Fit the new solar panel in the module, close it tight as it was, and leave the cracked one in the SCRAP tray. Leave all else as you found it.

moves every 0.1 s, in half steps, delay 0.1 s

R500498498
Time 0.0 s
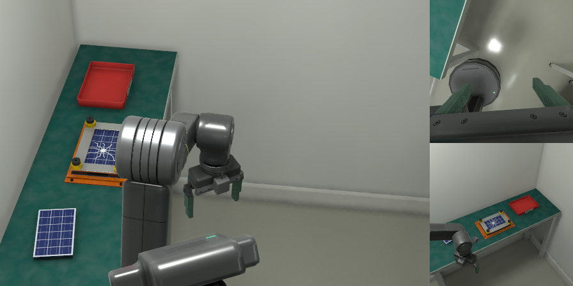C543 R514795514500600500588500547110e486684443

B499495500
R498500498 B495482500
B491467501
B488458501
B488457500
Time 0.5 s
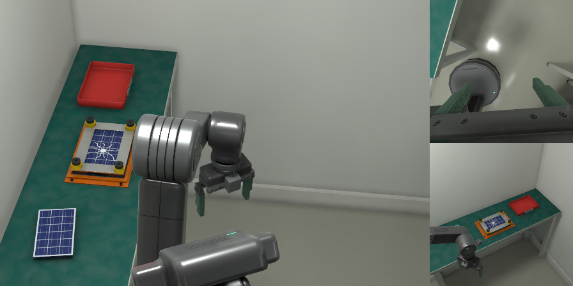C543 R523795517500600500588500547110e493684445

B490465500
B494480500
B499494501
B502497504
B504492507
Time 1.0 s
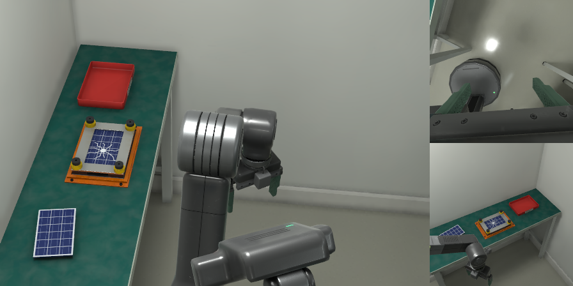C543 R536795519500600500588500547110e509684448

B505485510
B506479514
B507474518
B508469521
B510465524
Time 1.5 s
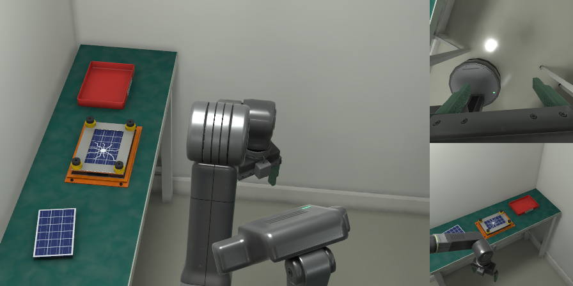C543 R538795529500600500586500552110e513684455

B512460527
B514456530
B515452533
B516449536
B517446538
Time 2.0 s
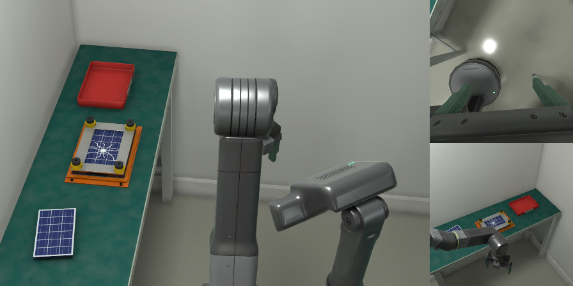C543 R540795549500600500579500561110e523684472

B518442540
B519439542
B520437544
B521435545
B521433546
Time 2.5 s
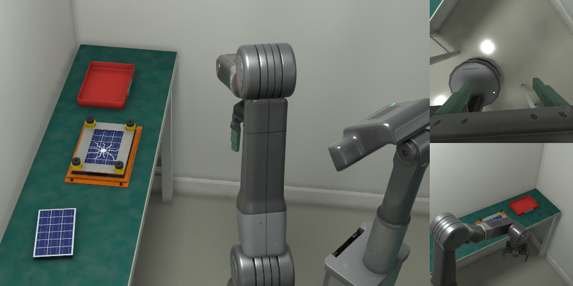C543 R539795578500600500568500573110e534684499

B521432547
B522431548
B523431549
B523430549
B522430549
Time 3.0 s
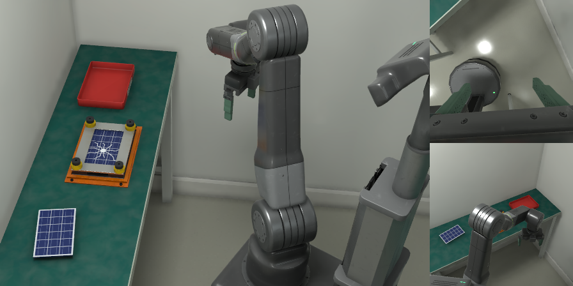C543 R532795610500600500554500584110e542684531

B522431548
R500498498 B522432547
B522434546
B521435545
B520437544
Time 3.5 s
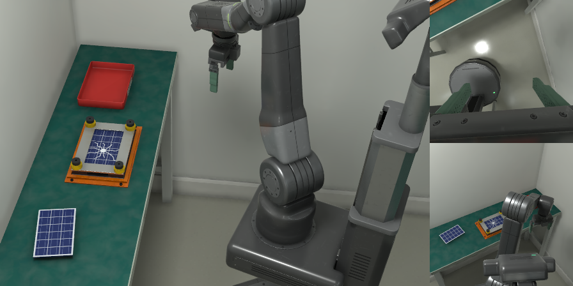C543 R519795641500600500537500593110e543684565

B519440542
B518443540
B517445538
B516449536
B514453533
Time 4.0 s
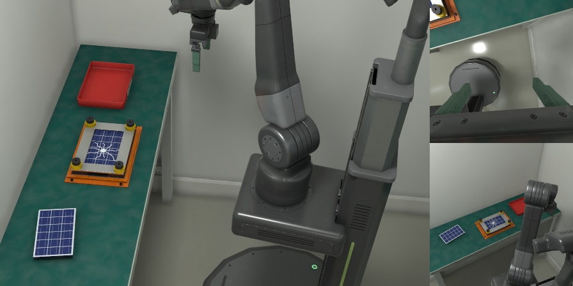C543 R504795664500600500523500597110e539684594

B513457530
B512460527
B510465524
B509470521
B507475517
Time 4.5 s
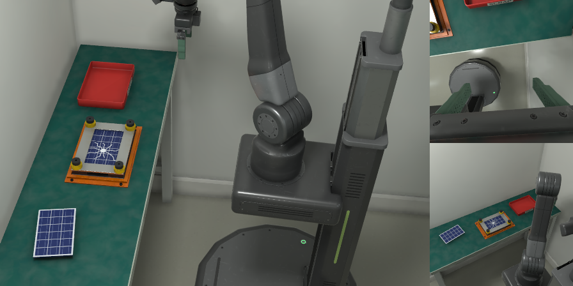C543 R492795679500600500512500599110e534684613

B506480514
B504485511
B503490507
B501495503
hold
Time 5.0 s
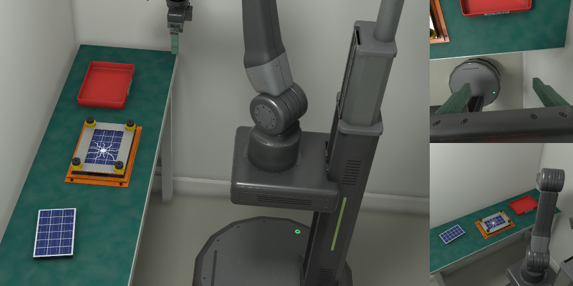C543 R486795684500600500508500600110e531684622

hold
hold
hold
R494498488500520500460
R488498476500544500460
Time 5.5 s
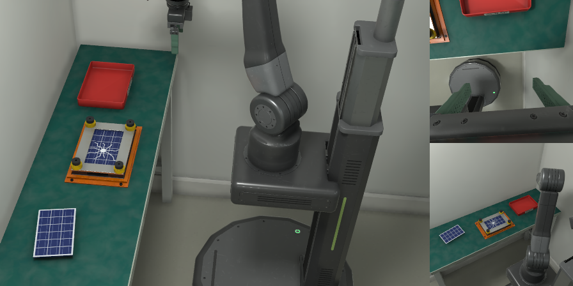C543 R486795684500600500510500600110e531684622

R476498456500570500460
R463500440500592500500
R457500428500602500500
R455498422500604502460
R455498422500604502468
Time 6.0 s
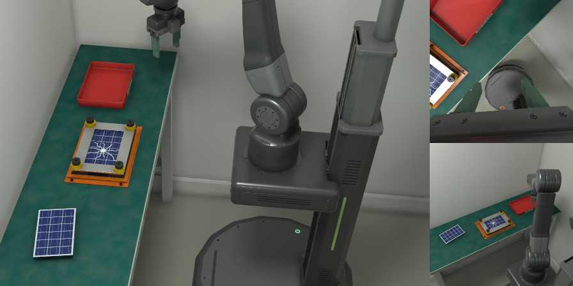C543 R477795669500600500577500564070e530683617

R455506422500604500500
R453524424500606500500
R453544424498606502500
R453564422498604502500
R453576422500604502500
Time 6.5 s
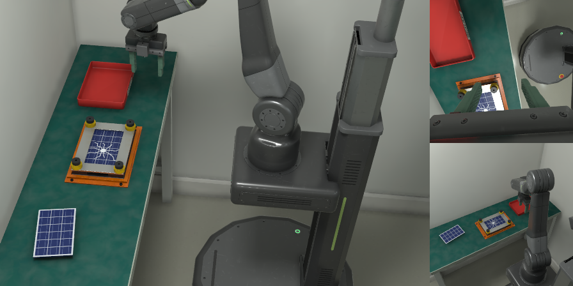C543 R464802648500600500596500470062e525684610

R455580428500606500500
R463576436498602500500
R474558452500580502500
R484536470500556502500
R492516486500530502500
